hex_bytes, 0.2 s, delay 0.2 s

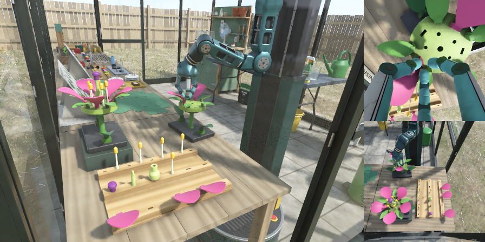R 34 315 984, 0 100 0, 91 0 -42, 14, tips 0 -14 153, 14 8 152, -13 8 153. Base. Camera 509, 2 41 91, 100 -4 0

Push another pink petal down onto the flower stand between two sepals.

7E57F9820800800800FFF8008167FE7E67F18018157F4800800800800
